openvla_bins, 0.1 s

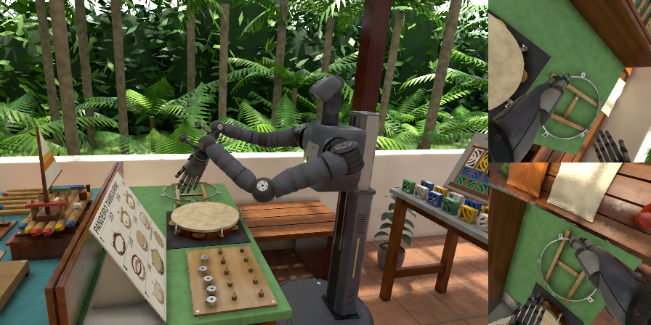R -245 -13 1654, -22 58 -79, -40 68 61, 30, tips 55 104 74, 27 143 96, 4 153 102, -17 142 101, -39 123 85. L -246 33 1483, -20 11 97, 41 -89 19, 30, tips 55 -104 75, 26 -143 97, 4 -155 100, -18 -145 98, -39 -121 88. Base. Camera 581, 4 -96 -26

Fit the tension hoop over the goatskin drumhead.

128 134 130 128 128 128 79 128 128 128 128 128 128 128 128 128 128 128 128 128 128 128 128 135 130 128 128 128 80 128 128 128 128 128 128 128 128 128 128 128 128 128 128 128 128 128 128
